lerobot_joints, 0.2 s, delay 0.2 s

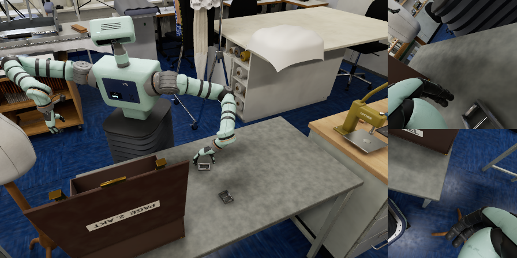R joints 99 81 -83 130 135 -97 92, 329 -206 241, -61 -7 -79, 78 9 -62, 34, tips 12 16 104, 18 63 105, 3 63 105. L joints -39 61 29 109 133 -91 -62, 201 467 52, 1 1 -100, -28 96 0, 78, tips 13 6 104, 18 -85 105, 4 -85 105. Torso joints 258. Base. Camera 1057 682 935, -76 -24 -61, -29 96 -2
{"right_j1.pos": 99.4, "right_j2.pos": 80.5, "right_j3.pos": -83.1, "right_j4.pos": 129.8, "right_j5.pos": 134.5, "right_j6.pos": -97.5, "right_j7.pos": 91.7, "right_grip.pos": 42, "right_thumb_x.pos": 12.4, "right_thumb_y.pos": 16.2, "right_thumb_z.pos": 104.2, "right_index_x.pos": 17.7, "right_index_y.pos": 62.7, "right_index_z.pos": 105.3, "right_middle_x.pos": 2.9, "right_middle_y.pos": 63.0, "right_middle_z.pos": 105.0, "left_j1.pos": -39.0, "left_j2.pos": 61.0, "left_j3.pos": 28.8, "left_j4.pos": 109.2, "left_j5.pos": 133.3, "left_j6.pos": -91.3, "left_j7.pos": -61.7, "left_grip.pos": 97, "left_thumb_x.pos": 12.7, "left_thumb_y.pos": 6.1, "left_thumb_z.pos": 104.3, "left_index_x.pos": 18.3, "left_index_y.pos": -85.0, "left_index_z.pos": 105.4, "left_middle_x.pos": 3.8, "left_middle_y.pos": -84.5, "left_middle_z.pos": 104.8, "t1.pos": 258.4, "forward.pos": 0.0, "left.pos": 0.0, "turn_left.pos": 0.0}

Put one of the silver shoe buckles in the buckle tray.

{"right_j1.pos": 99.4, "right_j2.pos": 80.6, "right_j3.pos": -83.1, "right_j4.pos": 129.9, "right_j5.pos": 134.5, "right_j6.pos": -97.5, "right_j7.pos": 91.7, "right_grip.pos": 42, "right_thumb_x.pos": 12.5, "right_thumb_y.pos": 16.0, "right_thumb_z.pos": 104.2, "right_index_x.pos": 17.7, "right_index_y.pos": 62.8, "right_index_z.pos": 105.3, "right_middle_x.pos": 3.0, "right_middle_y.pos": 63.0, "right_middle_z.pos": 105.0, "left_j1.pos": -37.9, "left_j2.pos": 60.1, "left_j3.pos": 26.4, "left_j4.pos": 108.1, "left_j5.pos": 132.3, "left_j6.pos": -91.8, "left_j7.pos": -63.5, "left_grip.pos": 97, "left_thumb_x.pos": 12.7, "left_thumb_y.pos": 6.1, "left_thumb_z.pos": 104.4, "left_index_x.pos": 18.2, "left_index_y.pos": -85.0, "left_index_z.pos": 105.4, "left_middle_x.pos": 3.8, "left_middle_y.pos": -84.7, "left_middle_z.pos": 104.8, "t1.pos": 258.4, "forward.pos": 0.0, "left.pos": 0.0, "turn_left.pos": 0.0}
